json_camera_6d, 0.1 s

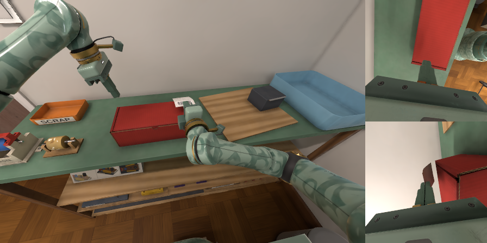R 12 -62 478, -20 -63 75, 2 77 64, 0. L -238 -99 450, 17 64 75, 17 73 -66, 0. Base. Head -10 46. Camera 448, 0 -70 -72
{"right": {"position": [0.012, -0.062, 0.478], "rotation": [0.980, -0.139, 0.142, 0.016, 0.766, 0.642], "gripper": 0.000}, "left": {"position": [-0.238, -0.099, 0.450], "rotation": [0.969, -0.245, -0.015, 0.174, 0.730, -0.661], "gripper": 0.000}, "base": [0.000, 0.000, 0.000], "head": [-0.168, 0.801]}

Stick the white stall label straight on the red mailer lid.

{"right": {"position": [-0.042, -0.052, 0.467], "rotation": [0.983, -0.127, 0.135, 0.014, 0.775, 0.632], "gripper": 0.000}, "left": {"position": [-0.238, -0.099, 0.450], "rotation": [0.969, -0.245, -0.015, 0.175, 0.731, -0.660], "gripper": 0.000}, "base": [0.000, 0.000, 0.000], "head": [-0.167, 0.801]}
